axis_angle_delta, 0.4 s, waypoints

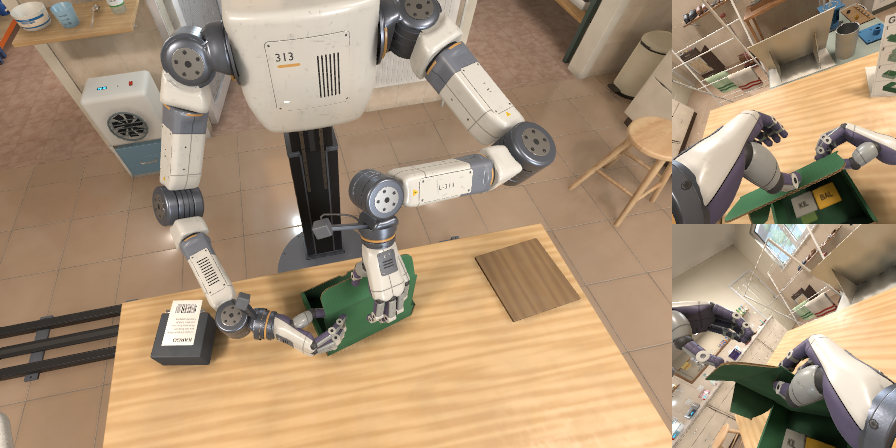R 521 -29 997, -30 95 -9, 95 30 0, 2, tips 14 34 123, 21 51 124, 8 52 122, -12 58 120, -27 54 109. L 526 22 1086, -7 -24 -97, -96 -25 13, 58, tips 15 -10 124, 21 -83 125, 4 -83 125, -13 -83 122, -28 -86 109. Base. Camera 804 -64 1762, -56 8 -82, 19 98 -4

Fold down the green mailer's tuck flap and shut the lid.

right position: -0.1 0.0 0.0; rotation: -0.95 0.08 -0.30 0.1; gripper: 0.0; thumb: 0.6 3.0 -1.4; index: -0.1 -1.2 -0.6; middle: -0.4 -1.2 -0.8; ring: 0.0 0.0 0.0; little: 0.1 0.0 0.0
left position: -1.7 -0.4 -1.8; gripper: 5.8; thumb: 0.0 0.0 0.0; index: 0.0 0.0 0.0; middle: 0.0 0.0 0.0; ring: 0.0 0.0 0.0; little: 0.1 0.0 0.0
base: 0.0 0.0 0.0
